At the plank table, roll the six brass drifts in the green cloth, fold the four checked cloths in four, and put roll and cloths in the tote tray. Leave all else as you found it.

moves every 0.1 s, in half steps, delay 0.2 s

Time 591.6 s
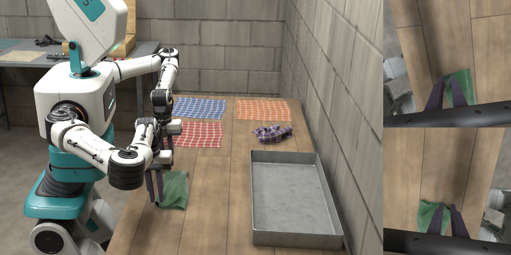C525 R473711567509600503401509509018e462640490 L479712629508600496599492491018e476631706

R502480486508500503500 L503480512492500503500
R503482488506500503500 L503482510494500503500
R503484490504500504500 L501484510495500505500
R501488490504500502500 L501488510
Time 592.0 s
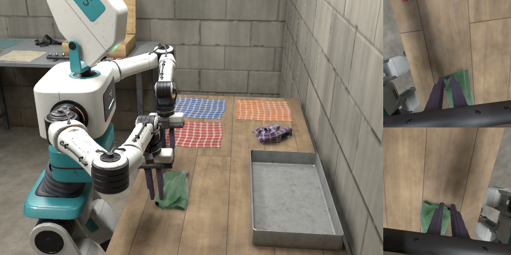C525 R474707564507599510401506509018e454638484 L480707632505599489599494491018e471630713

R501490492504500502500 L503490508496500502500
hold
hold
R500500500 L500500500
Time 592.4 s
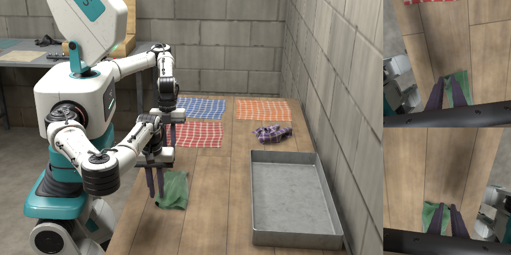C525 R474703562505599514401504509018e449637481 L480703634502599486600496491018e468630717

hold
R502500504500500500482
R510502521498500502500
R519504540494500503500
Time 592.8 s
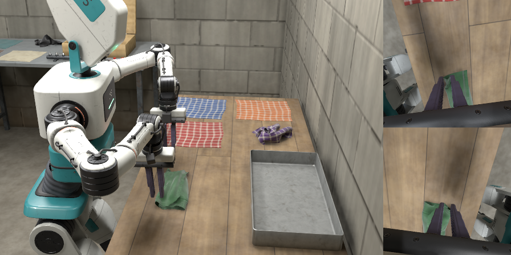C525 R474703562505599514401504509018e449637481 L480703634502599486600497491018e467630718

R524504550492500503500e571492554
R526504551494500503500e565492559
R524504550496500504500e555498556
R524506550496500502500e549496555
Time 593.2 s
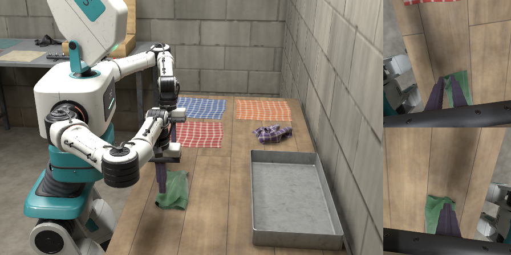C525 R478704569503599510400502509000e460637489 L480703634502599486600497491018e468630718

R526510549e542502553
R526514547500500500500e534508546
R521520542
R518524534
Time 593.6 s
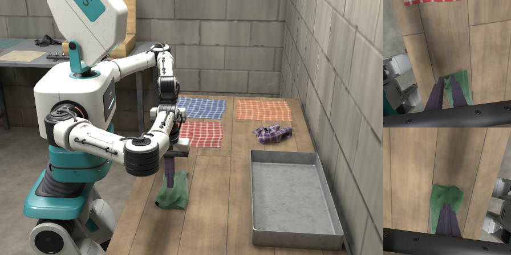C525 R484706581501600507400500509000e471636501 L480703634502599486600497491018e468630718

R510524519
R505522505
R500512500
hold
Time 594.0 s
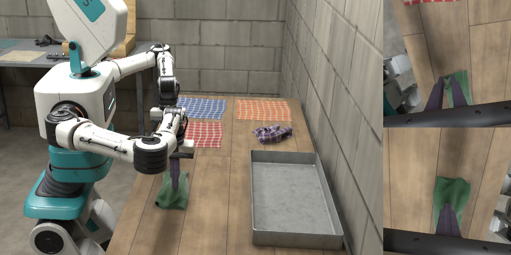C525 R487711587500600507400499509000e476639508 L480703634502599486600497491018e467630718

hold
R500500500
hold
R500504500
R500506500
hold
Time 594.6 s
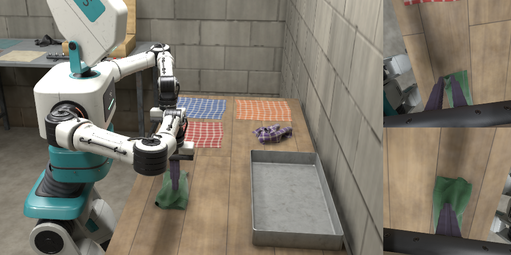C525 R487712587501600507400500509000e476640508 L480703634502599486600497491018e467630718

hold
hold
R500504500
R500506500
hold
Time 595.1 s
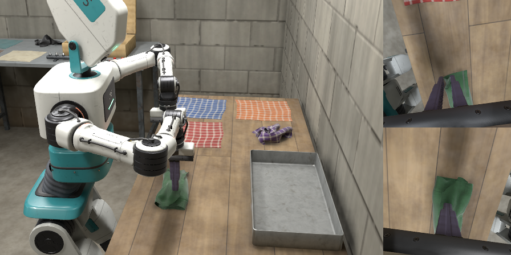C525 R487713587500600507400500509000e476640508 L480703634502599486600497491018e467630718

hold
hold
R500502500
R500506500
hold
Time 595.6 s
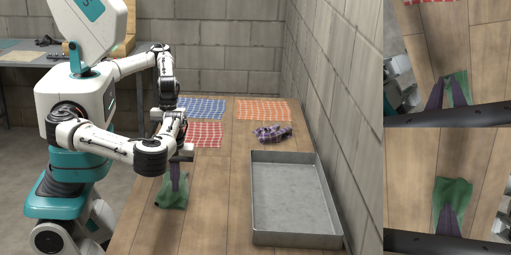C525 R487714587500600507400500509000e476641508 L480703634502599486600497491018e467630718

hold
hold
R500504500
R500506500
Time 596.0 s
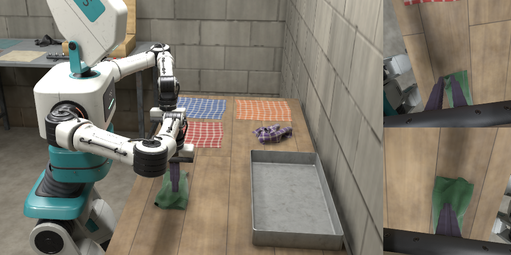C525 R487714587501600507400500509000e476641508 L480703634502599486600497491018e467630718

hold
hold
hold
hold
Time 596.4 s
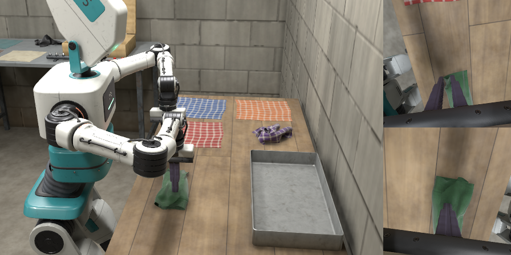C525 R487714587501600507400500509000e476641508 L480703634502599486600497491018e467630718

hold
hold
hold
R504504498
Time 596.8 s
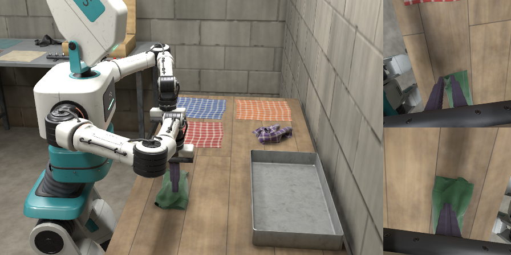C525 R487714587501600507400500509000e476641508 L480703634502599486600497491018e467630718

R508504499
R510502499
R510502499
hold
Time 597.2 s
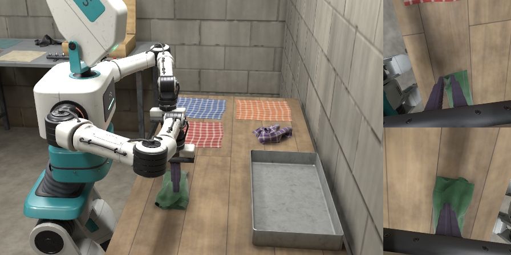C525 R488714587501600508400500509000e476641508 L480703634502599486600497491018e467630718

hold
hold
hold
R506502499
R510502499
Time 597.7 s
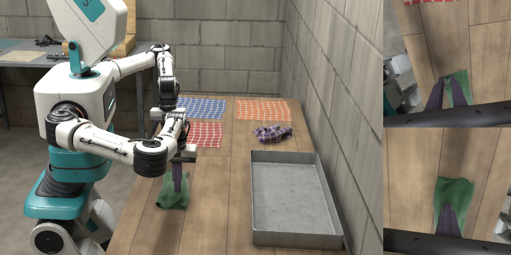C525 R489714587501600507400500509000e476641508 L480703634502599486600497491018e467630718

R510504499
R508502499
R506502499
hold
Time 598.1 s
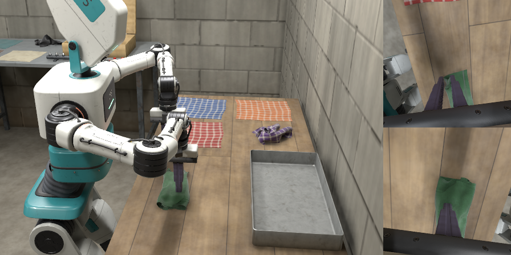C525 R490714587501600507400500509000e476641508 L480703634502599486600497491018e467630718

hold
hold
R504502500
R508502499
R510502499
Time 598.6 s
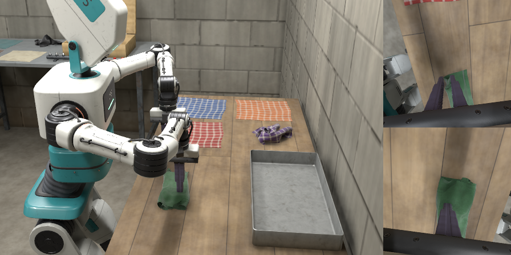C525 R491714587500600507400500509000e476641509 L480703634502599486600497491018e467630718

R510502499
hold
hold
hold
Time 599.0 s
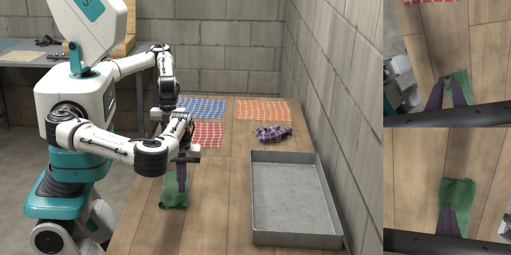C525 R493714587500600507400500509000e476641509 L480703634502599486600497491018e467630718

hold
R504502500
R508502499
R510502499
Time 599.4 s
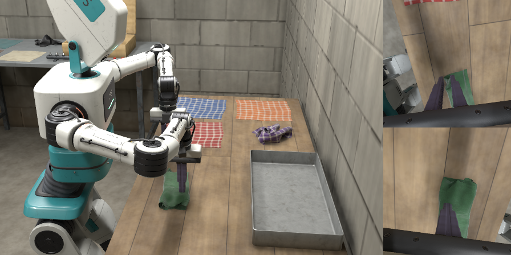C525 R493714587500600507400500509000e476641509 L480703634502599486600497491018e467630718

R510502499
hold
hold
hold
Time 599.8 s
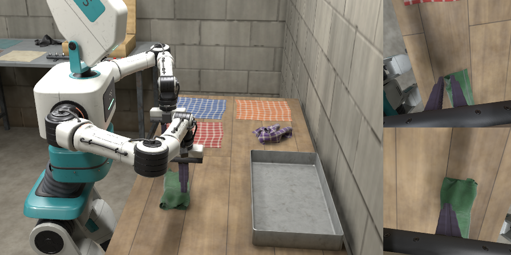C525 R495714587500600507400500509000e476641509 L480703634502599486600497491018e467630718

hold
hold
R502488500 L502490502502500502500
R502472498 L507478505502500504500
